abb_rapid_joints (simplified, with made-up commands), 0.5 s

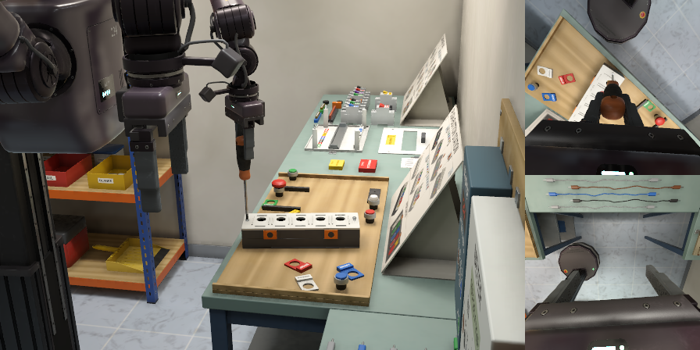R joints 2 138 -7 101 -74 46 104, 380 -483 427, 0 0 -100, 0 -100 0, 110. L joints 125 51 -128 133 -69 10 -161, 349 200 232, -1 0 -100, -54 84 0, 31. Torso joints 858. Base. Camera 612 -1199 711, -15 92 -35, 99 14 -4
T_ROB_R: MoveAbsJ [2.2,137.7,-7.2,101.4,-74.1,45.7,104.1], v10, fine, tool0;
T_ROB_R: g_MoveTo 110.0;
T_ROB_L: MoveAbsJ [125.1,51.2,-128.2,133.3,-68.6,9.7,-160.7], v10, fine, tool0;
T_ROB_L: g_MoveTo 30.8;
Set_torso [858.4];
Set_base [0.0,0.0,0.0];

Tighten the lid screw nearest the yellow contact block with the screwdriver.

T_ROB_R: MoveAbsJ [2.4,137.8,-7.3,101.5,-74.2,45.8,104.0], v10, fine, tool0;
T_ROB_L: MoveAbsJ [124.3,53.2,-126.7,134.5,-69.9,8.5,-129.3], v20, fine, tool0;
T_ROB_L: g_MoveTo 21.7;
Set_base [0.0,-0.1,0.0];
